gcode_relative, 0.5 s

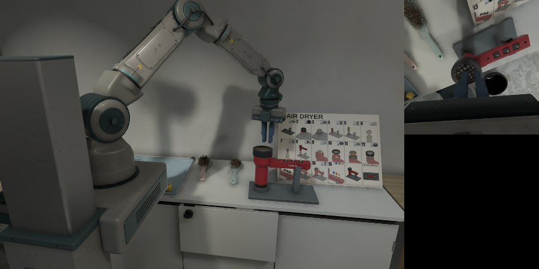R 447 -424 218, 1 0 -100, -31 -95 0, 12. Base. Camera -569 -400 557, 93 20 -31, 21 -98 -2

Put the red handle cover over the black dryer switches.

G91 G1 X0.4 Y117.6 Z-20.6 A0.2 B-0.3 C-15.9 S50.3
